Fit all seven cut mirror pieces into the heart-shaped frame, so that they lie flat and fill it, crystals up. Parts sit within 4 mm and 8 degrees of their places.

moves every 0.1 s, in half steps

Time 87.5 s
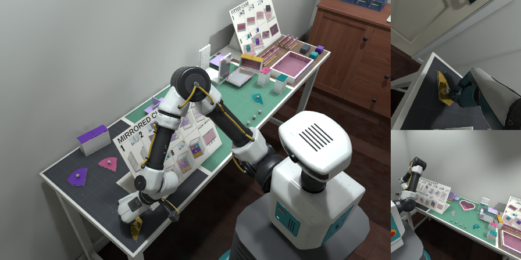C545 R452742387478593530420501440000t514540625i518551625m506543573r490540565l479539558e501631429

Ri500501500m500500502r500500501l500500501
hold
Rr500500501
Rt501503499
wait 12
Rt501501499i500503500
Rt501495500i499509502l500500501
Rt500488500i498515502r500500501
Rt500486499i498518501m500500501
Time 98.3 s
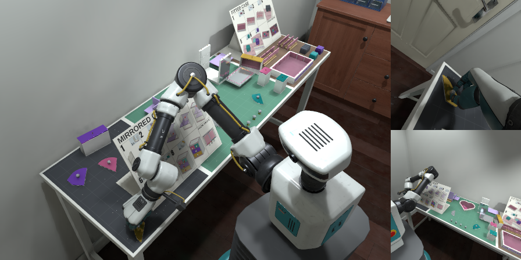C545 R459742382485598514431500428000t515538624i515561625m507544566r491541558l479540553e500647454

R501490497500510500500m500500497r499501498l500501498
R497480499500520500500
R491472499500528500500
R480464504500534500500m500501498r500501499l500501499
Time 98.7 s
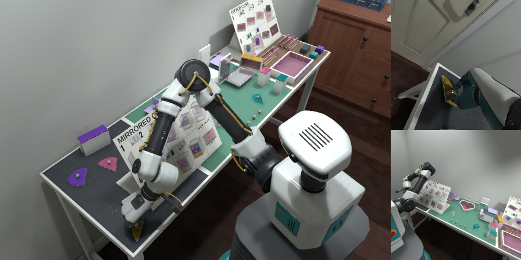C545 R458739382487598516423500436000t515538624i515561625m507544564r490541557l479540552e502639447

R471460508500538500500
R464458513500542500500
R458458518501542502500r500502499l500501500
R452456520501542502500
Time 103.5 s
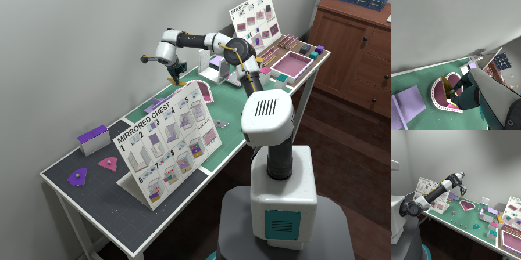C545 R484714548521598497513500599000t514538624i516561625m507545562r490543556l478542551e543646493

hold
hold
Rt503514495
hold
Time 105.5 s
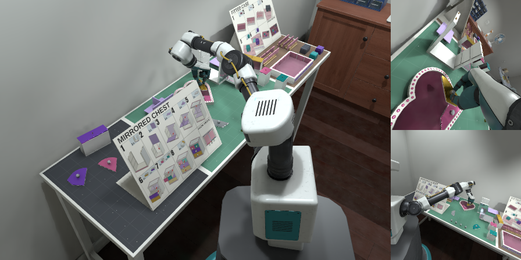C545 R513730566513598484579500562000t515538624i516561625m507545562r490543556l478542551e544663503

R535520516502520499500
R518512506500514500500
R508504499
hold
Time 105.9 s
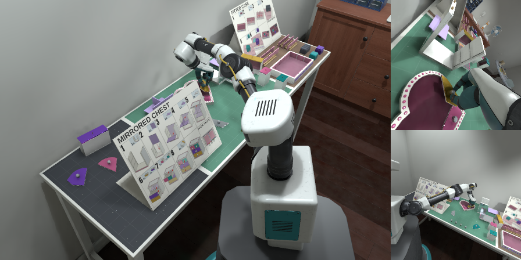C545 R516733568512598483584500555000t515538624i516561625m507545562r490543556l478542551e543668504

hold
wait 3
R504494494
hold
R505494496500502500500
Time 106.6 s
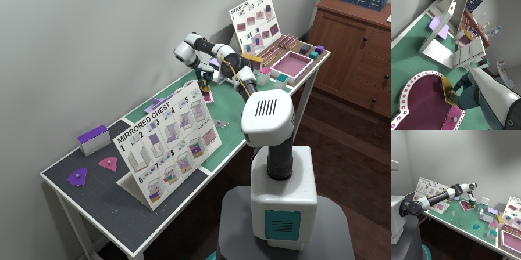C545 R517733568512598483583500555000t515538624i516561625m507545562r490543556l478542551e544667504

hold
hold
hold
R502510495500506500500
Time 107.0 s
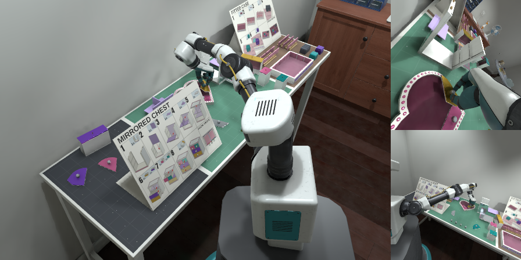C545 R517733568512598483584500554000t515538624i516561625m507545562r490543556l478542551e543667504

R502522495500510500500
R502522495
R503514497
R503506497
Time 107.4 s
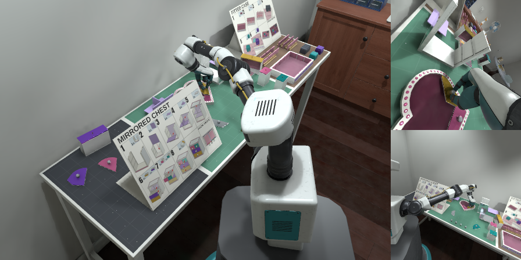C545 R516738568511598482586500551000t515538624i516561625m507545562r490543556l478542551e541670504

R505504496
R506502493500502500500
hold
hold
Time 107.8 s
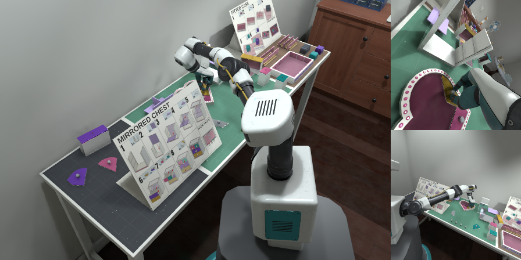C545 R517739567511598482587500550000t515538624i516561625m507545562r490543556l478542551e541671504

R505496496
hold
Rt502513496i502486495
hold
Rt501507498i501493498
R504494494t500500499i500500501
Rt500498500i500502500
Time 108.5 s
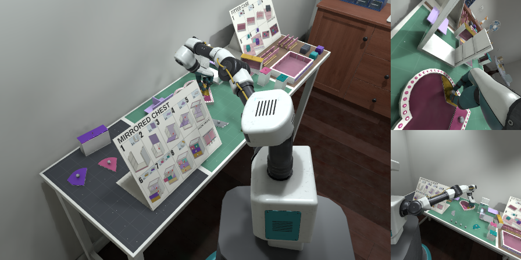C545 R517739567511598482587500550001t514537624i515561625m507545562r490543556l478542551e541671504

R503492497t500496500i500504500
R502482495500498500500t501491500i500506499m500500502r500499502l500499501
R501464493500492500500t501491500i500506500m500497504r500496504l501498505
R499442481500484500500t500494500i499502500m500499508r500499505l500499503
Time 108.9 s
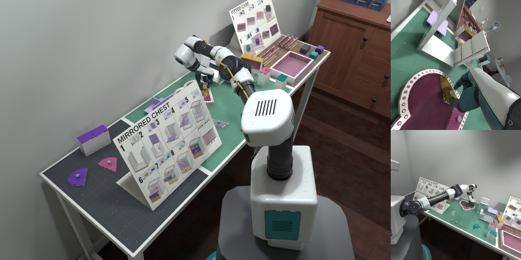C545 R517736567511598482586500552012t515529624i515567625m507544564r490542558l478541552e542669504

R496426465500474500500m499499509r500499503l501498505
R492418445500468500500r500501504l501499504
R484420426500466500500i500499500m500500502
R479428413499468498500m500501502r500501503l500500502
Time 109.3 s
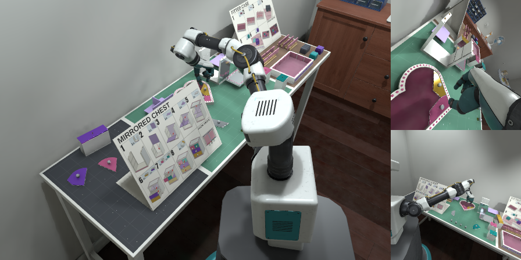C545 R515721557514598485573500568014t515527624i515568625m506543572r490541563l479539558e555658503

R473436405497470497500r500500502l500500502
R465446402497472497500
R457456399497474499500m500500501
R456472410498476501500r500499501
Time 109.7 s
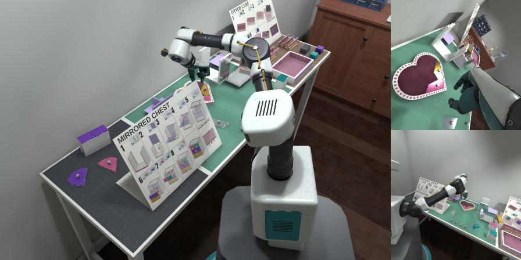C545 R507710538519597488557499582014t515527624i515567625m506544574r490541565l479539560e559648499

R459490428498482501500
R472500453497488499500
R486502478
hold
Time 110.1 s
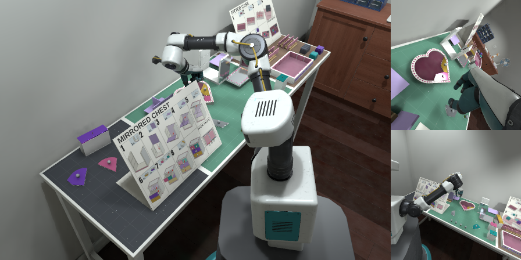C545 R501710528521597489549500587014t515527624i515567625m506543574r490541566l479539560e555643494

hold
hold
hold
hold
R499496498
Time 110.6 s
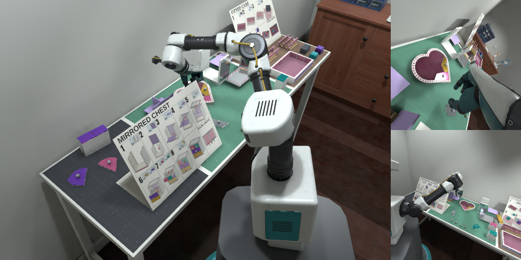C545 R501710528520597488549500587014t515527624i515567625m506543574r490541566l479539560e555643495

R500496500
hold
hold
hold
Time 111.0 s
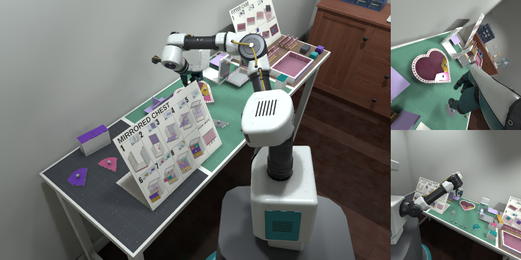C545 R501710528520597488549500587014t515527624i515567625m506543574r490541566l479539560e554643494

B501503500
B506510500
B512521500
B518532500
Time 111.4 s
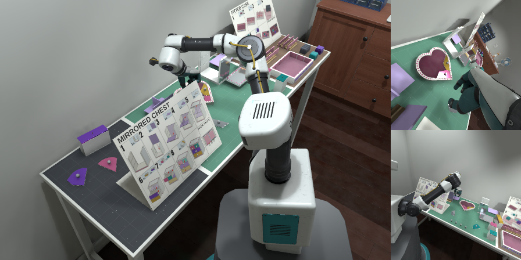C545 R497710523520597488549501587014t515527624i515567625m506543574r490541566l479539560e551642490

B523541501
B527548501
B530553501
B531554501
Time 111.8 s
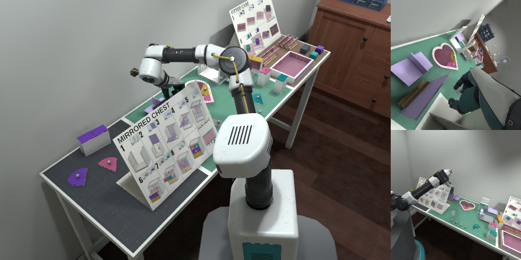C545 R481709503520597488549500587014t515527624i515567625m506543574r490541566l479539560e536642472

B531554501
B529551501
R504496500501500502500 B526546501
B521537500
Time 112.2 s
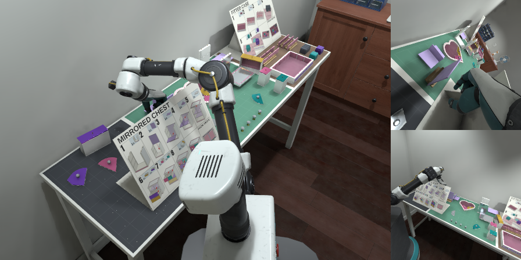C545 R465709483520597489549500587014t515527624i515567625m506543574r490541566l479539560e521643452

B516528500
R505498502 B510518500
B505508500
hold
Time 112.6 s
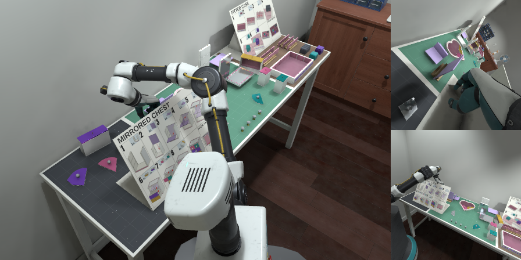C545 R461709477520597489549500587014t515527624i515567625m506543574r490541566l479539560e515643444

hold
hold
hold
hold
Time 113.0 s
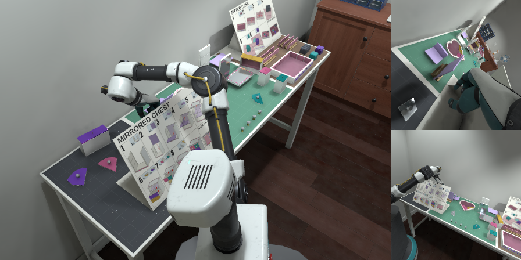C545 R461709477520597489549500587014t515527624i515567625m506543574r490541566l479539560e515642444

hold
hold
hold
R492508491500496500500
